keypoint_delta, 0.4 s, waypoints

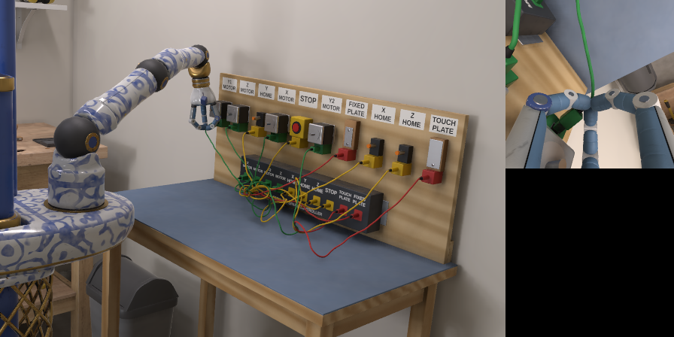R -131 380 2175, 17 99 4, -91 14 39, 1, tips 0 -6 134, 8 5 130, -7 6 134. Base. Camera 582, 2 23 97, 100 -7 0

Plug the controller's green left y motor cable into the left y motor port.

R502501504497500503505499499t500505496i499500500m508494494 B500500500
